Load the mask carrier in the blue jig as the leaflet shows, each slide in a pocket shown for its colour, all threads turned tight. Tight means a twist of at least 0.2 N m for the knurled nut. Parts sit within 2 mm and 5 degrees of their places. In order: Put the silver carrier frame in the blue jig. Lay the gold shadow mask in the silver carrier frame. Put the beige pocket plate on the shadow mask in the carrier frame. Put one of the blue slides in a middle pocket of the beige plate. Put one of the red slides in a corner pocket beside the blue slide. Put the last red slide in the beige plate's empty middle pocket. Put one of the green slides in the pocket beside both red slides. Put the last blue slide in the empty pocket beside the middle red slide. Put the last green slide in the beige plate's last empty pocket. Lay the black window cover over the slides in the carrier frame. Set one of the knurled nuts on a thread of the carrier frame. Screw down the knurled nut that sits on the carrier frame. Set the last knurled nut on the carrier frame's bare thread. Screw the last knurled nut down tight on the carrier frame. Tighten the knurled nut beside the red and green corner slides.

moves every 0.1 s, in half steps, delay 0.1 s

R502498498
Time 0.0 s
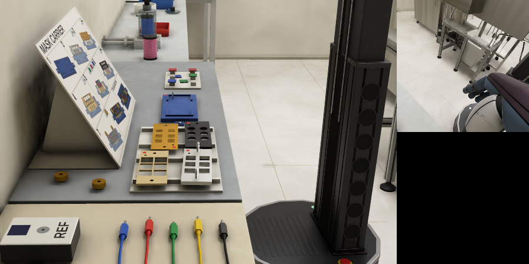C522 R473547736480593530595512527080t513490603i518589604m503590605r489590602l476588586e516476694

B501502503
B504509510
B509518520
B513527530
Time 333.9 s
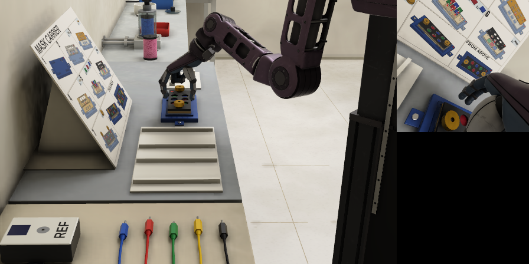C522 R487613586498600501403498525057t512504605i520574606m505575605r491533556l482532550e550584531

R525450496506500532500i500501500e531502475
R525454496508500534500e526502466
R527458497510500536500e521500461
R529458497510500536500e513498460
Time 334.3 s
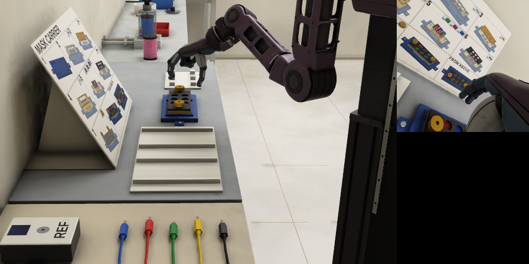C522 R492602586477597506406476525060t513503604i520576606m505575605r491533556l482532550e557585527

R531458498510500536500e506498458
R529458497510500534500e499496463
R527462497510500534500e492496466
R523466498509500530500e489496474
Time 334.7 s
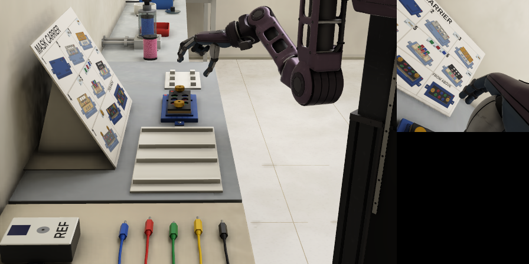C522 R497593586453587512415452522060t513503604i520576606m505575605r491533556l482532550e558584519

R518474499506502521500e487498481
R513482498503500515500e490498490
hold
hold
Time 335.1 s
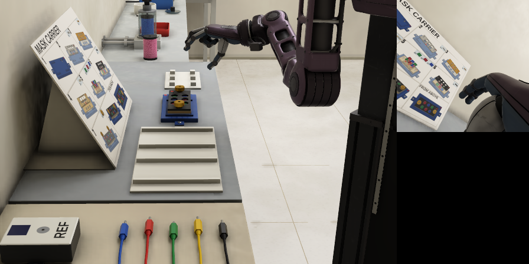C522 R500588586441579516424439520060t513503604i520576606m505575605r491533556l482532550e556584515

hold
hold
hold
hold
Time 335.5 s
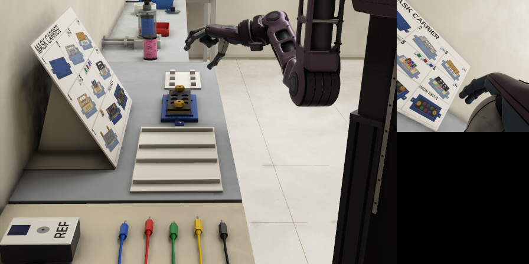C522 R500588586441579515424439520060t513503604i520576606m505575605r491533556l482532550e556584514

hold
hold
hold
hold
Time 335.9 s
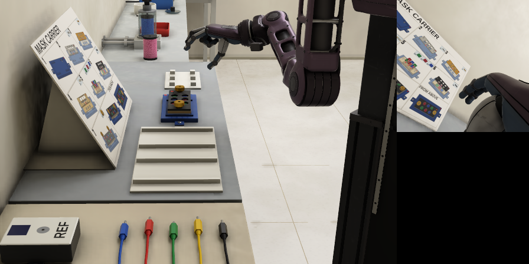C522 R500588586441579515424439520060t513503604i520576606m505575605r491533556l482532550e556584514

done
